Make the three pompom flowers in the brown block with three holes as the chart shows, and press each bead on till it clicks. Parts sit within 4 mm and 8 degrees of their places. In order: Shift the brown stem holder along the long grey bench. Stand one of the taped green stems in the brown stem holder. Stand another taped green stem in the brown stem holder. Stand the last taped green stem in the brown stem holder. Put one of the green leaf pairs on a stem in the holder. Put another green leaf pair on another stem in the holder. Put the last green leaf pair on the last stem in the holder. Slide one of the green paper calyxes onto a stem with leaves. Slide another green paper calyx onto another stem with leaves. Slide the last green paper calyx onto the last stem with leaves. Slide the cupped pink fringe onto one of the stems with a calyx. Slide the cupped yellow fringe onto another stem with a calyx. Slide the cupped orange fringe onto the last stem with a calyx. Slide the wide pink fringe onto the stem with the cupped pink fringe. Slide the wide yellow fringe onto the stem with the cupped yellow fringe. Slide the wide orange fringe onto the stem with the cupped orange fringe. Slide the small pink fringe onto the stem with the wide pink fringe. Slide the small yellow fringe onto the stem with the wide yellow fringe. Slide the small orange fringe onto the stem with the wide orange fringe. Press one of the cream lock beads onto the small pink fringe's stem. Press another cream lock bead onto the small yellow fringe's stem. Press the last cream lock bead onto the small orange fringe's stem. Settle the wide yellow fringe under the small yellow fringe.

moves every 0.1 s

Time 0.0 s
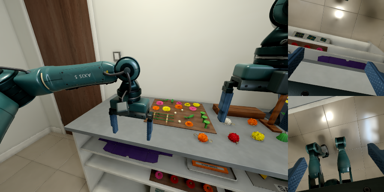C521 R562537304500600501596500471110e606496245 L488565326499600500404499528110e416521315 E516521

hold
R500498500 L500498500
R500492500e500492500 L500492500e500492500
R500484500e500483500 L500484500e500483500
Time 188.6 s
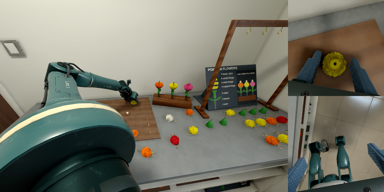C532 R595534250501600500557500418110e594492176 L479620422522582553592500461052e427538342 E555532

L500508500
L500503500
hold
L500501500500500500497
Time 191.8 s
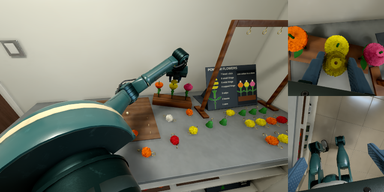C532 R595534250501600500557500418110e594492176 L549575413511582555598500479042e481563353 E555532

hold
L500500500
L500500500
L500500501
L501501507500500499500
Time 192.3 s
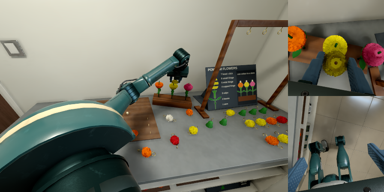C532 R595534250501600500557500418110e594492176 L549575414511582556598500479042e482563353 E555532

L502501514
L503501520
L503502523
L503504518
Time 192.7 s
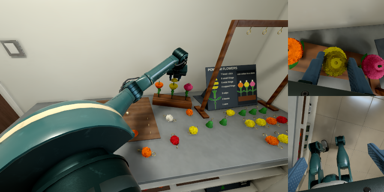C532 R595534250501600500557500418110e594492176 L550576422512582555598500479042e486561353 E555532

L502508510
L501510504
L500511501
L501512500
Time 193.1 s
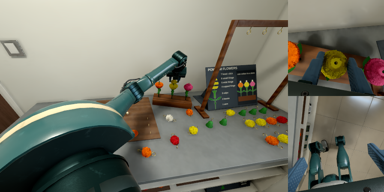C532 R595533250501600500557500418110e594492176 L551580424512582556598500479042e487561353 E555532

L503512500
L504512500
L503510500
hold
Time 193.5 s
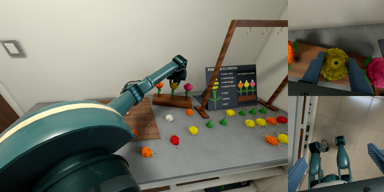C532 R595534250501600500557500418110e594492176 L552585424512582556598500479042e487563352 E555532

L500502500
hold
hold
L500502500500500500510
hold
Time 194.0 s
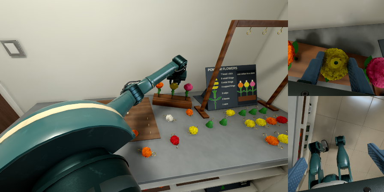C532 R595534250501600500557500418110e594492176 L552585424512582556598500479048e487563352 E555532

hold
hold
L500496497
L499488492
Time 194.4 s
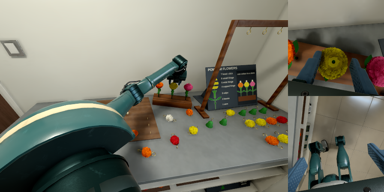C532 R595534250501600500557500418110e594492176 L552584423512582556598500479052e487563352 E555532

L494479483500503499500
L486476473500508500500
L478482469500513500500
L475491470500516500500
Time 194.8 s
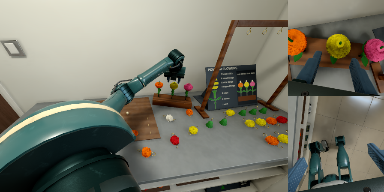C532 R595534250501600500557500418110e594492176 L545576412520582554594500467052e476564354 E555532

L473499471500518500500
L473502471499520500500
L472505470499520500500
L472508470500520500500
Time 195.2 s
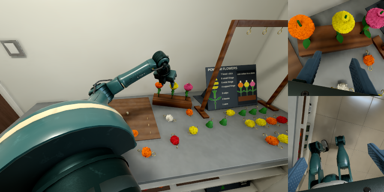C532 R595533250500600500557500418110e594492176 L534577400534582547582500442052e454563352 E555532

L473511471500520500500
L473513471500520500500
L475516470499519500500
L476518470499519500500e462422473
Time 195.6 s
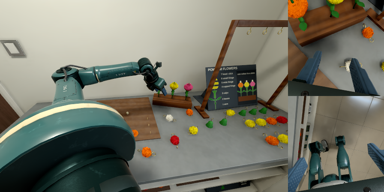C532 R595533250501600500557500418110e594492176 L524583387545582536562500422052e430543345 E555532

L475520470499519500500
L472521471500519500500
L471522471500519500500
L471522471500519499500
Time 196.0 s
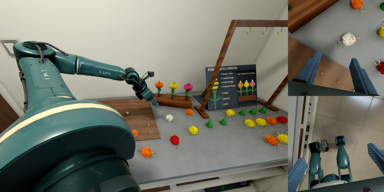C532 R595533250501600500557500418110e594492176 L512592375553582522538500408052e421521333 E555532

L472522471500519500500
L472522471501519500500
L472523470500520500500
L471523470500520501500
